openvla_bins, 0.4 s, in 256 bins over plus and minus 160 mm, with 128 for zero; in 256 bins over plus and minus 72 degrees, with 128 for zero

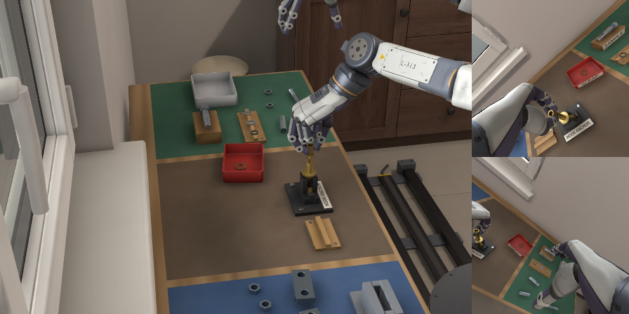R 166 -285 1524, 3 85 53, -99 10 -10, 96, tips 15 -12 123, 21 106 124, 4 106 125, -13 107 122, -28 104 102. L 150 -23 1405, 4 85 53, 100 -7 4, 7, tips 16 -35 124, 24 -56 125, 6 -58 125, -10 -40 60, -21 -40 54. Camera 867, -3 -85 -53

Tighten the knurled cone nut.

128 128 128 128 128 128 255 128 128 128 128 128 128 128 128 128 128 128 128 128 128 128 127 128 128 130 184 164 0 128 128 128 128 128 128 128 128 128 128 127 126 128 128 127
